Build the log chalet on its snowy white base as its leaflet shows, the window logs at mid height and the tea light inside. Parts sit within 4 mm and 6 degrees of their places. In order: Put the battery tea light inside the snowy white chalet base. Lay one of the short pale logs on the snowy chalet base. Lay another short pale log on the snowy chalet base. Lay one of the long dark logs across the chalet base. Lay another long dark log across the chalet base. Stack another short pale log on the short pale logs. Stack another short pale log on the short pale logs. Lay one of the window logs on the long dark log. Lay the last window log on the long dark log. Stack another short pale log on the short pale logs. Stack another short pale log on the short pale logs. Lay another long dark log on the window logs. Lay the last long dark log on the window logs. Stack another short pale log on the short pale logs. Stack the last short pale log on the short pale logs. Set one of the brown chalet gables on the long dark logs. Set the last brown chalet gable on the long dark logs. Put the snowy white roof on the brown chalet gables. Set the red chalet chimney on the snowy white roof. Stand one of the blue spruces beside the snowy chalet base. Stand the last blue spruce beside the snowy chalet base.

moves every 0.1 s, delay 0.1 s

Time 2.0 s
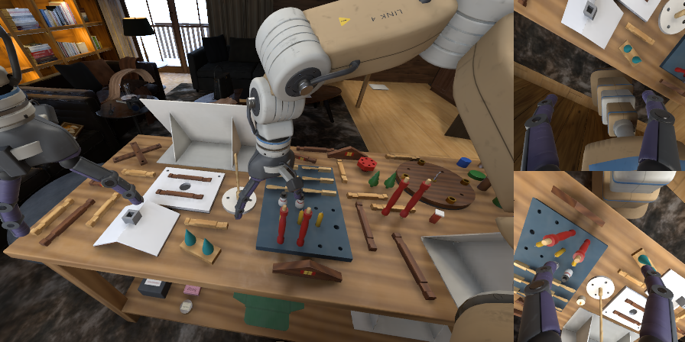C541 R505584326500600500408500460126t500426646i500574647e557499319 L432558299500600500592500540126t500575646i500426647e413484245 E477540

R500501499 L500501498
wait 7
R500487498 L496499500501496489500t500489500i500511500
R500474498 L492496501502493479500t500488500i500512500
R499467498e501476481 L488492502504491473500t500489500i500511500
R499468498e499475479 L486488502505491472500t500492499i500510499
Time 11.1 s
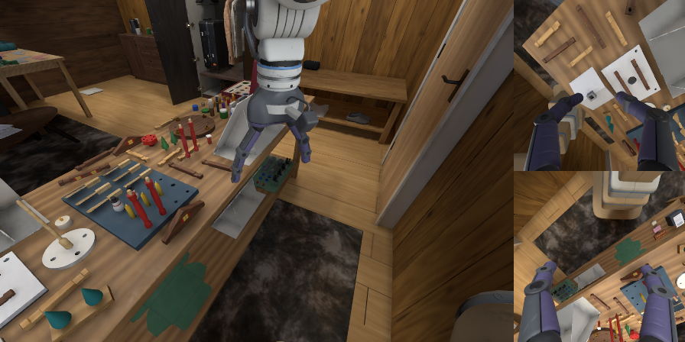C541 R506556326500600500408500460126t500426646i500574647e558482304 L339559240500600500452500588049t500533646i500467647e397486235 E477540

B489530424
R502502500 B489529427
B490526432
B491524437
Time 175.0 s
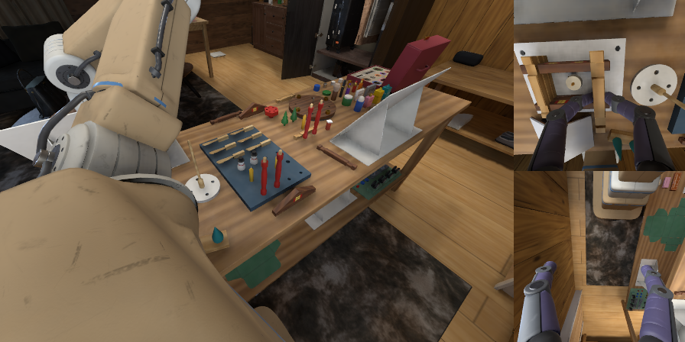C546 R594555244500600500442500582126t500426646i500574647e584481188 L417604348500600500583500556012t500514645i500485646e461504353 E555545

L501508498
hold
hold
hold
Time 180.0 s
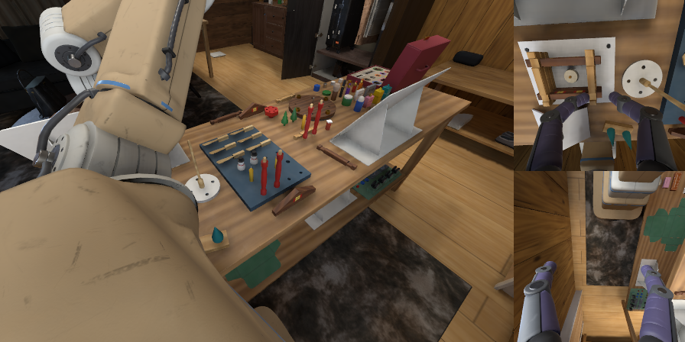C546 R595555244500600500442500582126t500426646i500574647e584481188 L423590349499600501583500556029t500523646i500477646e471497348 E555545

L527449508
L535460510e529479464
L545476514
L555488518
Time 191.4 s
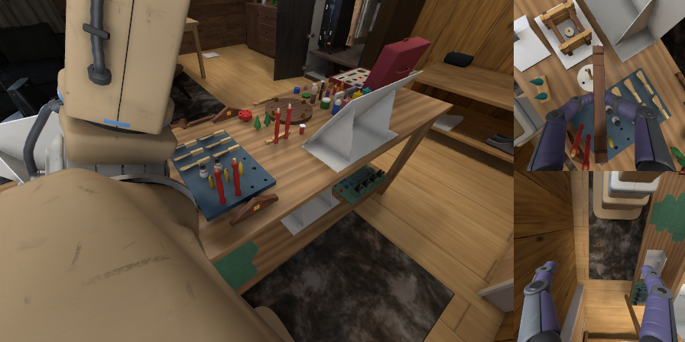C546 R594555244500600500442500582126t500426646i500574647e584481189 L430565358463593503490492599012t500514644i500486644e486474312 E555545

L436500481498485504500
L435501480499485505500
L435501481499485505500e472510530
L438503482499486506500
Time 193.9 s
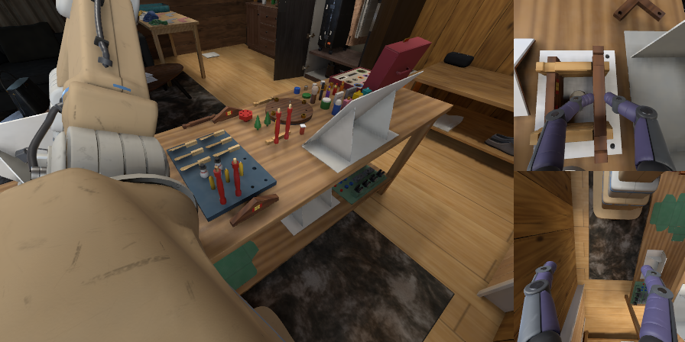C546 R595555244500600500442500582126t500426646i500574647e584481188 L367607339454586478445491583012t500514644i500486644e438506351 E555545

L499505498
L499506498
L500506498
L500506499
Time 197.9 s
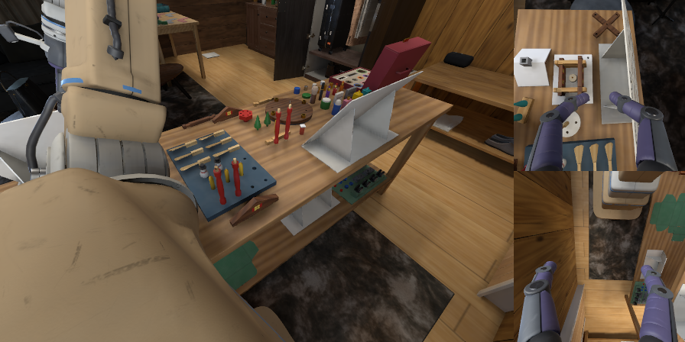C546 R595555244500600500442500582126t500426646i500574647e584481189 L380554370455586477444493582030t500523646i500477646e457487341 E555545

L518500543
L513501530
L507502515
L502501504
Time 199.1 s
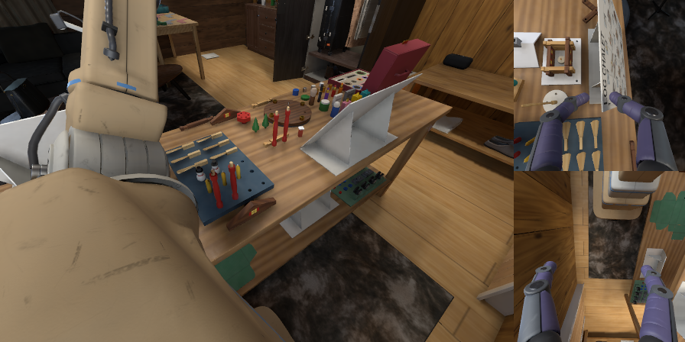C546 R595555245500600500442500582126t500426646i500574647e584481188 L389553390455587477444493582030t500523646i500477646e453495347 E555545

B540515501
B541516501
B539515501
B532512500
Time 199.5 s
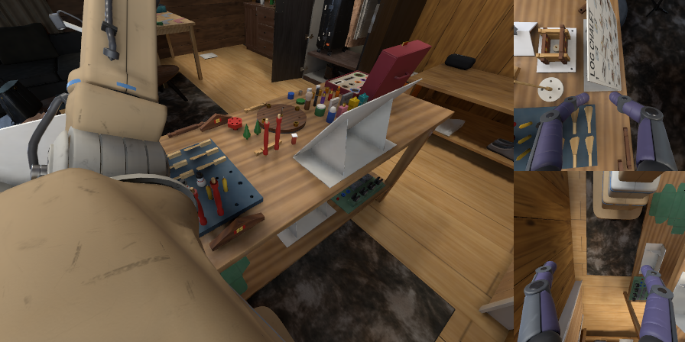C546 R595555244500600500442500582126t500426646i500574647e583481186 L388553389455586477444493582030t500523646i500477646e452495345 E555545

B523509500
B512505500
hold
hold
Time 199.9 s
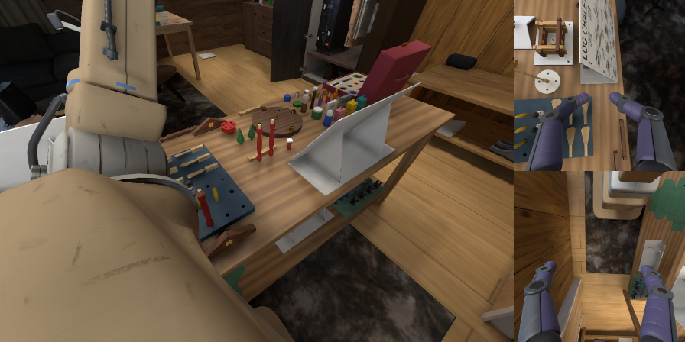C546 R594555243500600500442500582126t500426646i500574647e583481186 L388553388455586477444493582030t500523646i500477646e452494346 E555545

hold
hold
hold
hold
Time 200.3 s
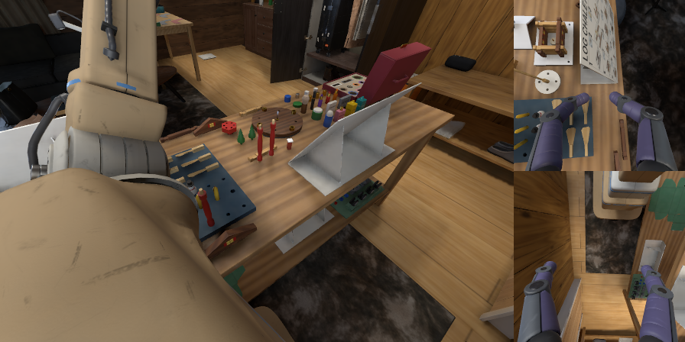C546 R595555244500600500442500582126t500426646i500574647e584481188 L388553389455586477444493582030t500523646i500477646e453495347 E555545

hold
hold
hold
hold
R499503498 L500502498
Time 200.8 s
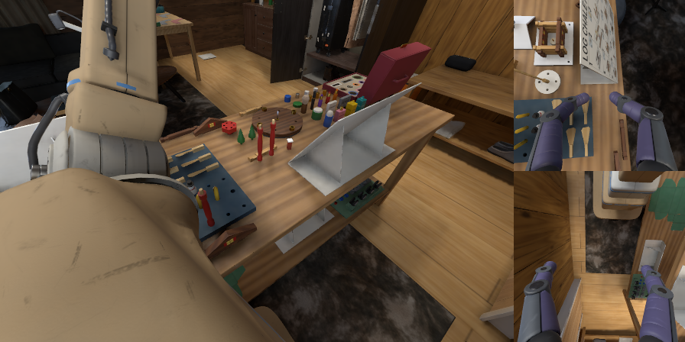C546 R595555244500600500442500582126t500426646i500574647e584481188 L388553389455586477444493582030t500523646i500477646e453495347 E555545

R499508498e506512504 L500507498e500507501
R500516498e512525506 L500514498e500515501
R501524499e514534507 L500522498e500522502
R500529499e512534506 L500528499e501524502
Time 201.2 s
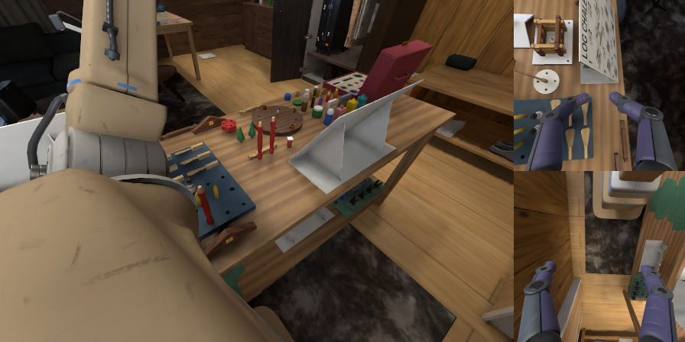C546 R594555244500600500442500581126t500426646i500574647e587482188 L388554389455586477444493582030t500523646i500477646e453494347 E555545

R499528498e506528504 L500527498e501524502
R499526498e501523503 L500525498500500500500e501523502
R499523498e499520503 L499522498e501522501
R499522498e499519503 L500521498e501521501
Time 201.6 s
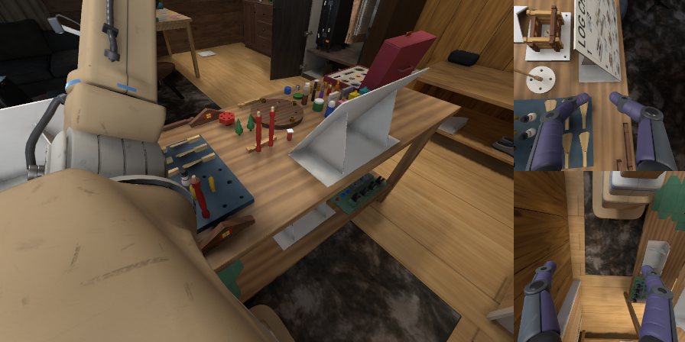C546 R593557243500600500442500582126t500426646i500574647e590487189 L387555388455586477444493582030t500523646i500477646e453495347 E555545

R500522498e499519502 L500521498e501521501
R500519498e498518502 L500518498e501520501
R499514498e496515502 L500514498e499519500
hold
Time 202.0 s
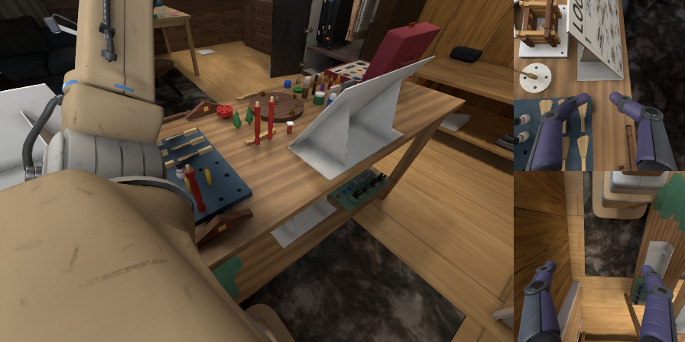C546 R592556242500600500442500582126t500426646i500574647e590485188 L386554387455586477444493582030t500523646i500477646e452494347 E555545

hold
hold
hold
hold
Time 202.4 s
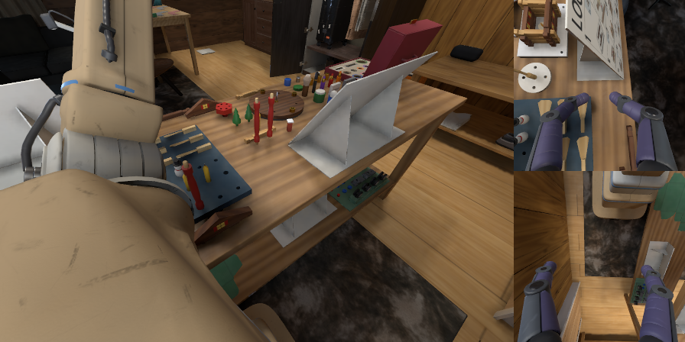C546 R592555242500600500442500582126t500426646i500574647e589486188 L385553387455586477444493582030t500523646i500477646e452495346 E555545

L503506505504499498500
L506511513508499495500
L510519524513498491500
L514527534518496487500
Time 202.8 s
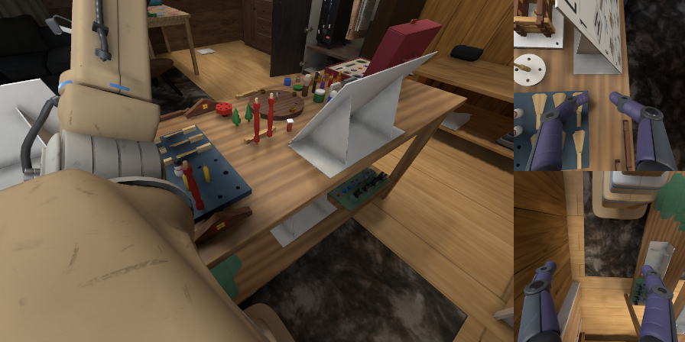C546 R592555242500600500442500582126t500426646i500574647e589486188 L387556391459590483442489581030t500523646i500477646e450494346 E555545

L517533541521495484500
L519535545523495482500
L520535545524495481500
L520536546524495481500
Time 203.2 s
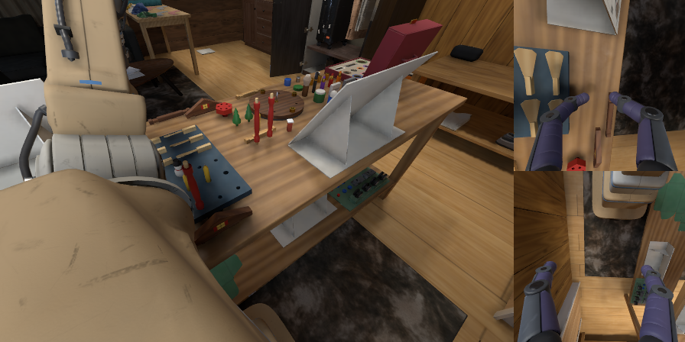C546 R592555242500600500442500582126t500426646i500574647e589486188 L395569409481598508434481572030t500523646i500477646e439498346 E555545

L519537545523495481500
L519536545522495480500
L518535541520495481500
L515532534517496484500
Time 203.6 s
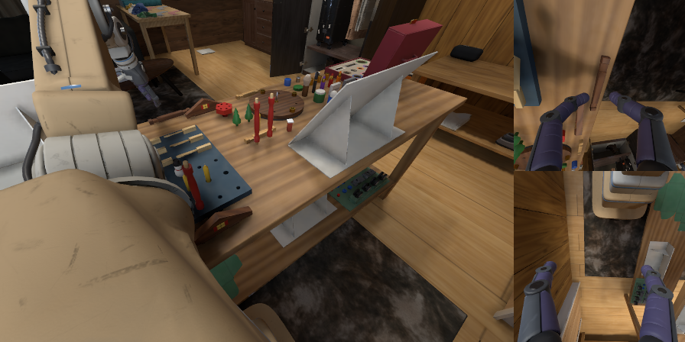C546 R592555242500600500442500582126t500426646i500574647e589486188 L403584429505593536423480561030t500523646i500477646e427509347 E555545

L511524523512498489500e488537505
L506515512508499493500e493527503
L503507504
hold
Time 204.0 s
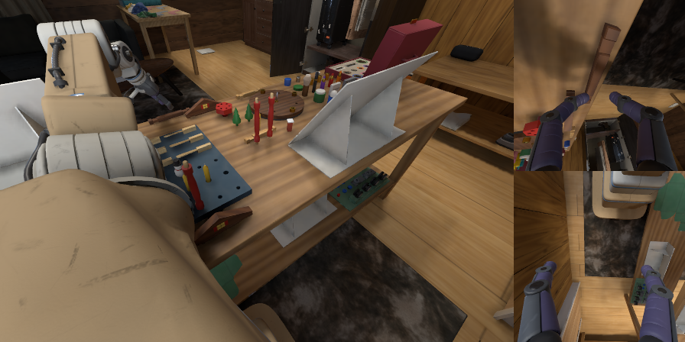C546 R592555242500600500442500582126t500426646i500574647e589486187 L407592438515586549419483556030t500523646i500477646e422524349 E555545

hold
hold
hold
L500506499
L500513499
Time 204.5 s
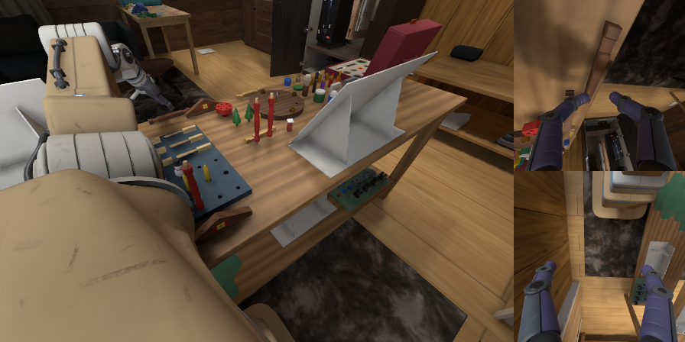C546 R592555242500600500442500582126t500426646i500574647e589486187 L408593438516585550419483555030t500523646i500477646e422525350 E555545

L499520499
L500523498e500521503
L500520498e501518503
L499513498
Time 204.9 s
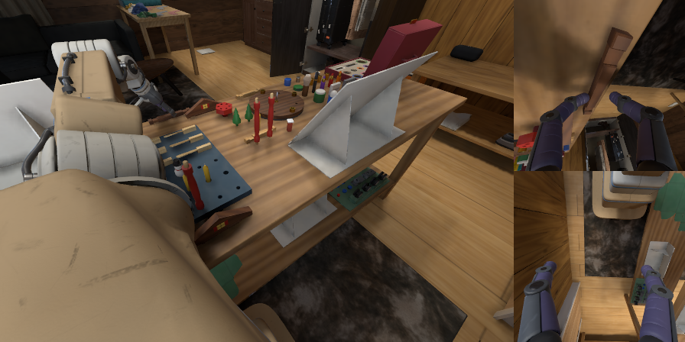C546 R592555242500600500442500582126t500426646i500574647e589486187 L407601438516585550419483556030t500523646i500477646e422531351 E555545

hold
hold
hold
Lt500495501i500504501
Lt500498500i500502500
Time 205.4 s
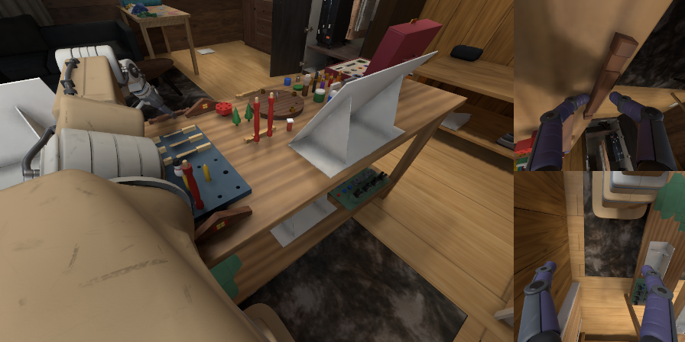C546 R592554242500600500442500582126t500426646i500574647e589485188 L407602439516585550419483556029t500523646i500477646e421534351 E555545

Lt500490497i500515496
L499502498t500481492i500529488
Lt500475488i500536481
Lt500483493i500524489
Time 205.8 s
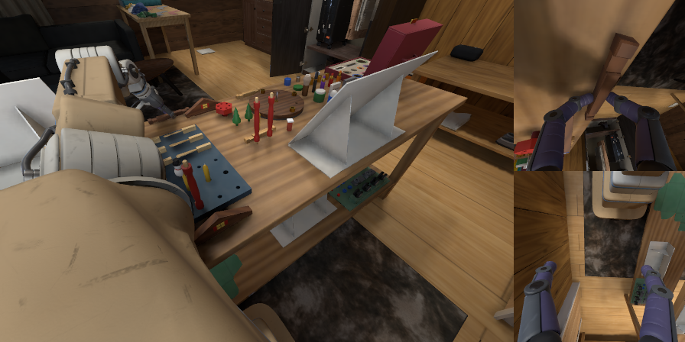C546 R592554242500600500442500582126t500426646i500574647e589485188 L407603438516585550419483555014t500516644i500486644e421534351 E555545

Lt500484494i500522490
hold
Lt500484493i500524488
Lt500483493i500525488
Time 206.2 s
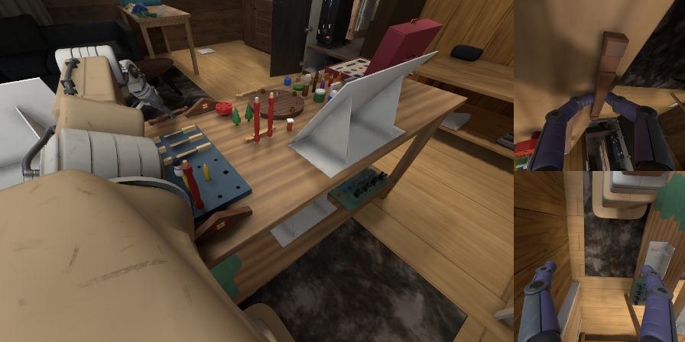C546 R592554242500600500442500582126t500426646i500574647e589485187 L407603438516585550419483556013t500515644i500486645e421534351 E555545

Lt500482492i500527487
L501499498t500481491i500528486
L501495498
L502489497t500481491i500529485
L505477494t500480491i500530484e505483501
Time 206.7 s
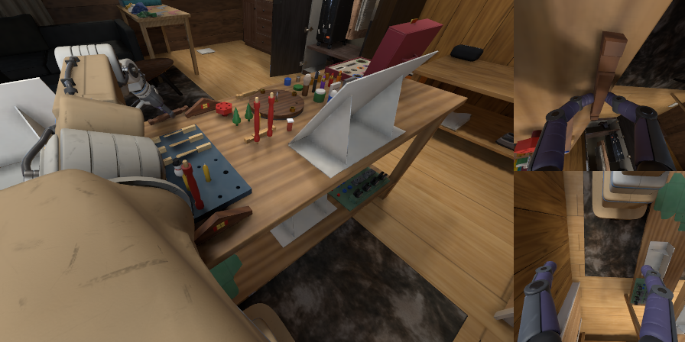C546 R592554242500600500442500582126t500426646i500574647e589485187 L407602438516585550419483555012t500515644i500486645e422533351 E555545

L509465489500501499500t500480490i500530483
L515455482499503499500t500478489i500532481
L519448476498503499500i500533481e522448496
L521445473498503499500e526450494
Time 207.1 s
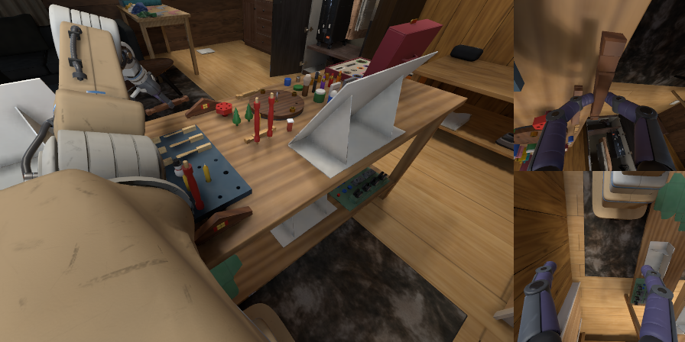C546 R592555242500600500442500582126t500426646i500574647e589486187 L412587434517585550420483557012t500515644i500486645e426521351 E555545

L522446473498503499500t500478489e525457491
L523446473497503498500e522461487
L524449472497503498500e518463483
L527456469497504498500e521462480
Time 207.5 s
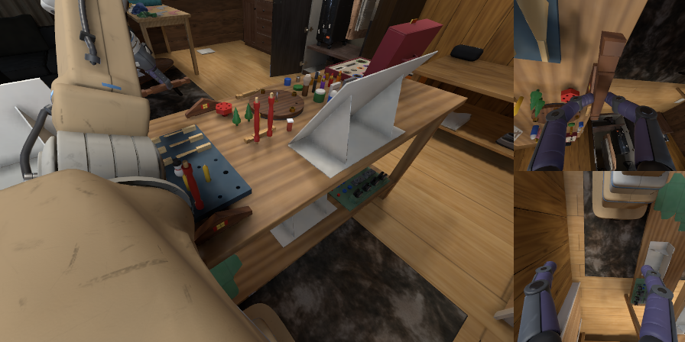C546 R592555242500600500442500582126t500426646i500574647e589486188 L421565424520586547421486560012t500515644i500486645e437502348 E555545

L531466465497505498500
L536480460497506498500
L539491457497506498500e538472478
L540498455497506498500e537475476
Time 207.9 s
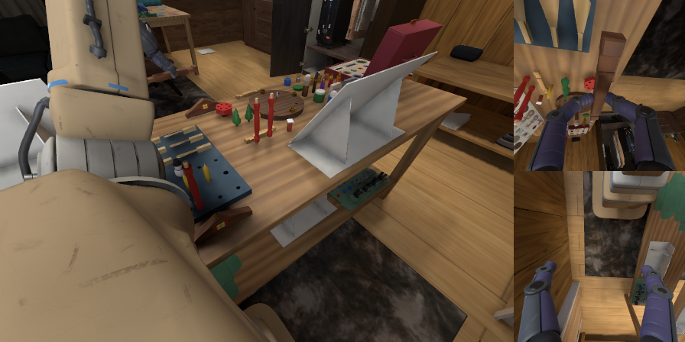C546 R592555242500600500442500582126t500426646i500574647e589486188 L434552410525587544425489565012t500515644i500486645e449488340 E555545

L538500457497506498500e530478474
L529501466497505498500e522485480
L519502477e513491487
L509502488
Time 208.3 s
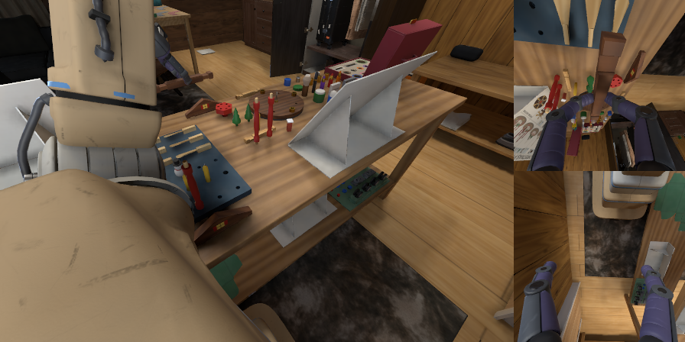C546 R592555242500600500442500582126t500426646i500574647e588486188 L447552396529587540428492569012t500514644i500486645e462479331 E555545

hold
L501501498499501500500
hold
hold
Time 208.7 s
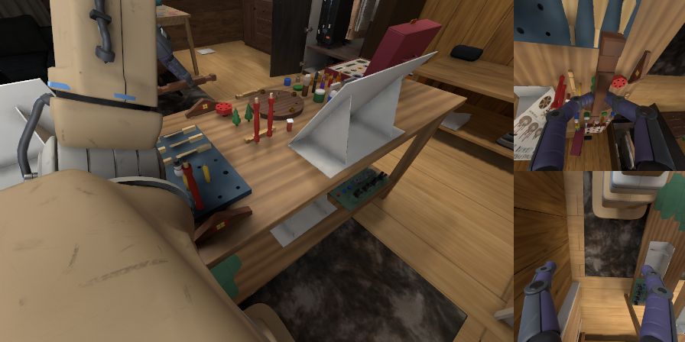C546 R592555242500600500442500582126t500426646i500574647e589486188 L449552394530587539429493570012t500514644i500486645e464478330 E555545

B496500500
B489499500
B481498500
B473498500
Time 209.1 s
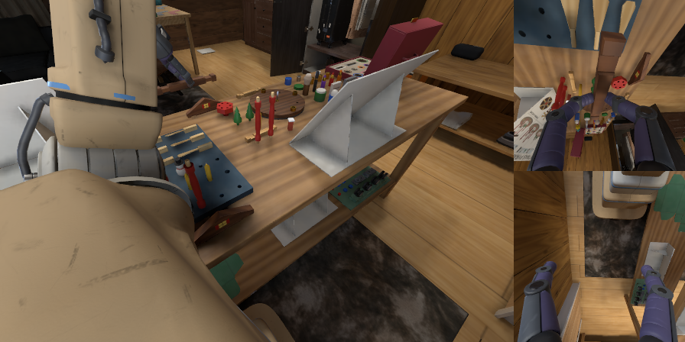C546 R591555242500600500442500582126t500426646i500574647e589486188 L449552394530587538429493570012t500514644i500486645e464478330 E555545

B465498500
B457497500
B450496500
B445495500
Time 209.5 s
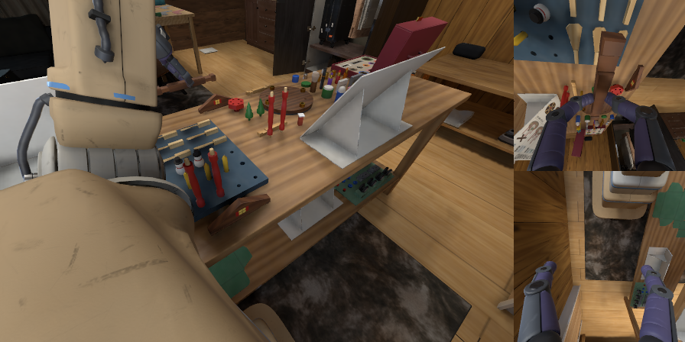C546 R591555242500600500442500582126t500426646i500574647e588485187 L448552394530587538429493570012t500514644i500486645e463478329 E555545

B439495499
B435495499
B429495500
B428494500
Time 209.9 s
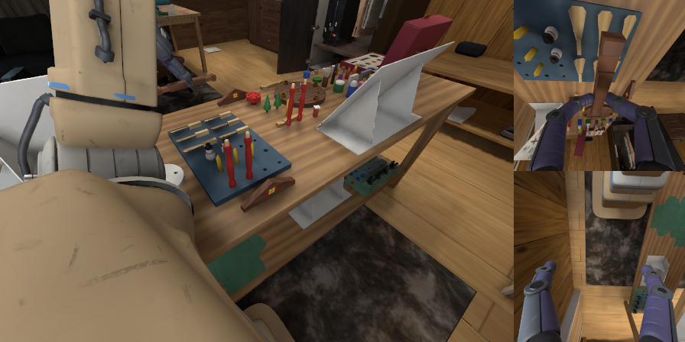C546 R591555242500600500442500582126t500426646i500574647e591486190 L449552394530587538429493570012t500514644i500486645e466478332 E555545

B427494500
B425494500
Li500534480 B423494500
B424494500
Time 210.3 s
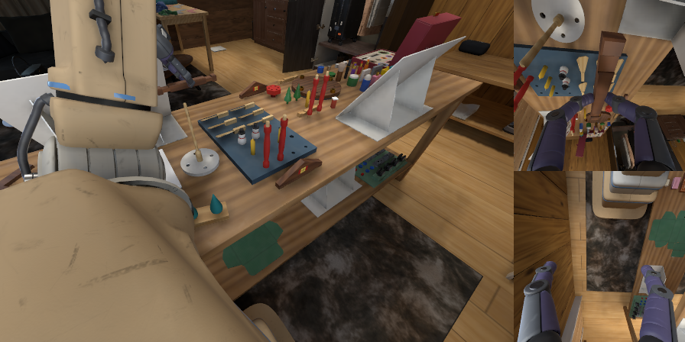C546 R592555242500600500442500582126t500426646i500574647e591486190 L449552394530587538429493570012t500514644i500486645e467478332 E555545

B427494500
B430495499
B435495499
B438495500
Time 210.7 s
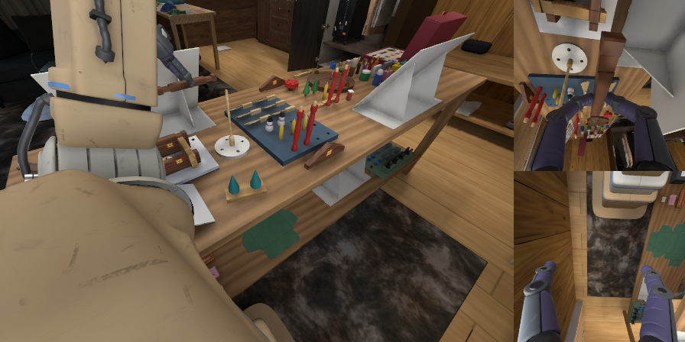C546 R592555242500600500442500582126t500426646i500574647e591486190 L449552394530587538429493570012t500515644i500486645e467478332 E555545

B442495500
B448496500
B456497500
B463497500
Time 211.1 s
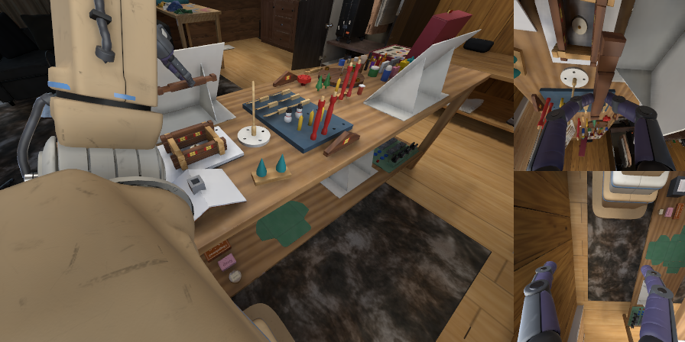C546 R592555243500600500442500582126t500426646i500574647e591486190 L449552394530587538429493570012t500515644i500486645e467478332 E555545

B470497500
B478498500
B487499500
R500501499
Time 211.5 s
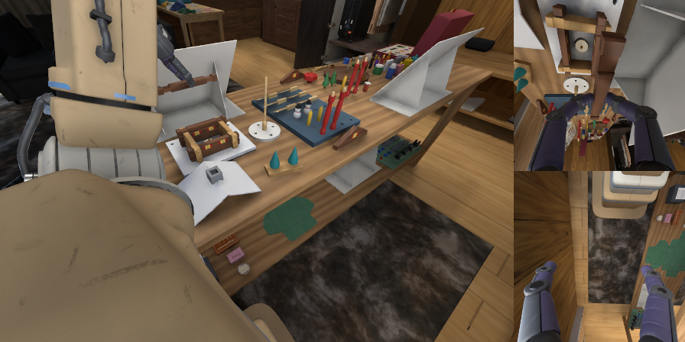C546 R592555243500600500442500582126t500426646i500574647e590486189 L449552394530587538429493570012t500515644i500486645e465478331 E555545

hold
hold
hold
L499501497
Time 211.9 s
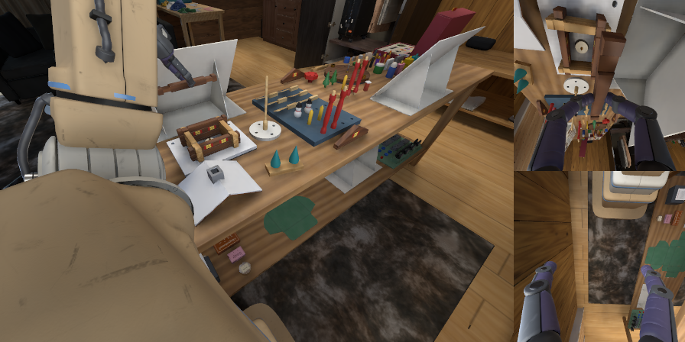C546 R592555242500600500442500582126t500426646i500574647e588486188 L449552394530587538429493570012t500515644i500486645e464478330 E555545

L503507495
L508514491
L515526485
L520537479
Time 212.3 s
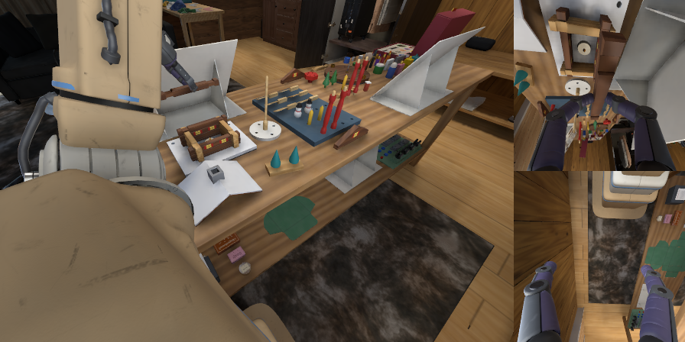C546 R592555242500600500442500582126t500426646i500574647e589486188 L451556392530587539429493570012t500515644i500486645e466479330 E555545

L523545475
L523546475
L520543479
L515536484
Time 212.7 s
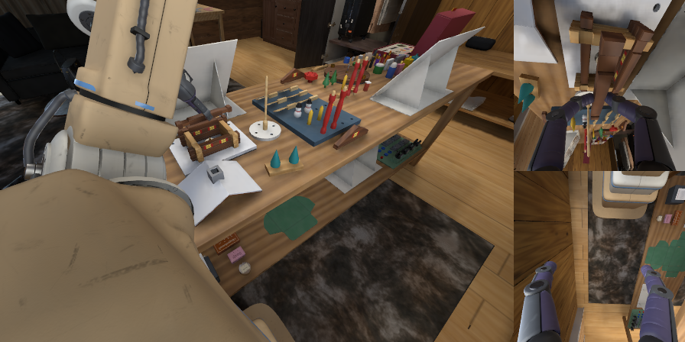C546 R592555242500600500442500582126t500426646i500574647e588486188 L461574383530587539429493570012t500515644i500486645e477484334 E555545

L509525490
L505515494
L502507497
hold
